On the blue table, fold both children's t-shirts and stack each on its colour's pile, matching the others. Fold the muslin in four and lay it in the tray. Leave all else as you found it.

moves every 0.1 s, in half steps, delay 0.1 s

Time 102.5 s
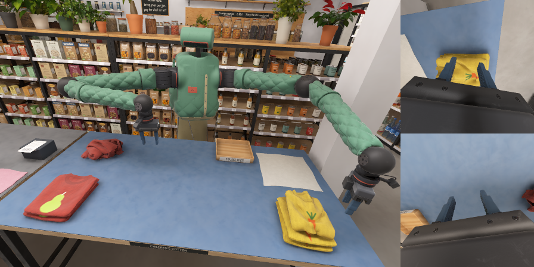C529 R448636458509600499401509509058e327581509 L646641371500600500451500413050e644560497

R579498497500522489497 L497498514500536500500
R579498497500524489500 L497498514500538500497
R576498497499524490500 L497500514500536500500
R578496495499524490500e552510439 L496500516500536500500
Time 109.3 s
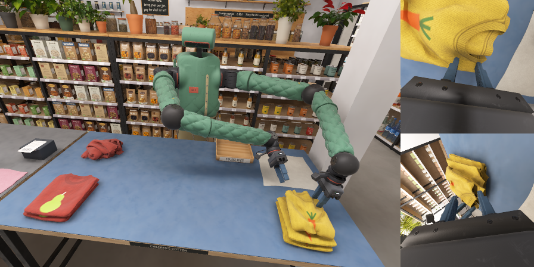C529 R608652413520554418507583556046e474590451 L637662394486599502513500599038e665574515

R504512476e518518507 L499514504500500500496
R504512479e520500506 L497514503
R504508484e523486505 L499510501
R503502491e523486505 L499506501
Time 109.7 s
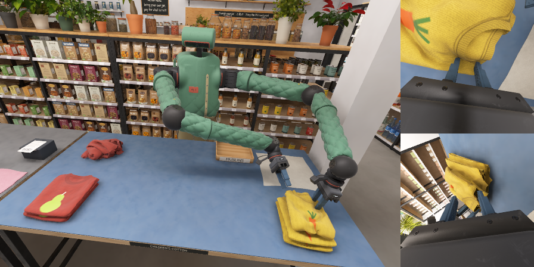C529 R609656407521553418507583555046e476588452 L637666394486599502513500599034e664576515

Re520496506
L499502504501500499503
hold
hold
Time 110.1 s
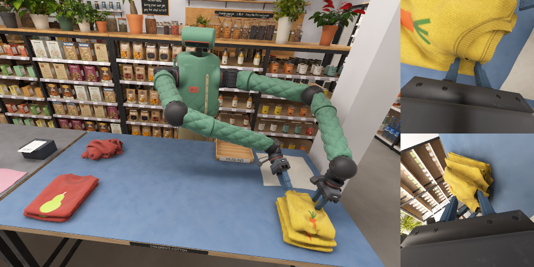C529 R609656406521553418507583555046e478586452 L637666394486599502513500599037e664576515

L499502501
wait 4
R501500499
R504502496
R506504491
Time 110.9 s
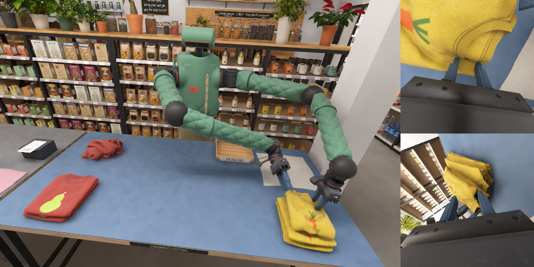C529 R610657406521553418507583555046e478587452 L637666394486599502513500599037e664576514

R506504489
R507504487
R506502486
R503502486
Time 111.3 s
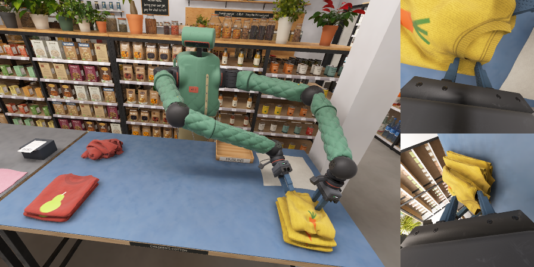C529 R612658403520553418507583555046e480588453 L637666394486599502513500599037e664576514

R501500484
R501498487
R499498490
R499498496
